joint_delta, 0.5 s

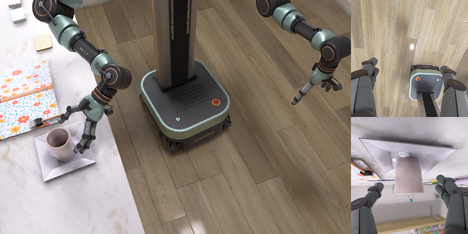R joints -21 57 113 0 -95 13, 363 -613 827, 11 -80 -59, 99 14 0, 111, tips 0 -64 146, 12 64 147, -12 64 146. L joints 24 0 77 0 -101 90, 544 237 715, 0 0 -100, 0 -100 0, 126, tips 0 75 145, 12 -74 147, -12 -74 147. Torso joints 650. Camera 957 -555 1685, -48 25 -84, 47 88 0

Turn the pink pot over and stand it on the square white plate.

R518462610466382466502t500499500i500501500m500501500
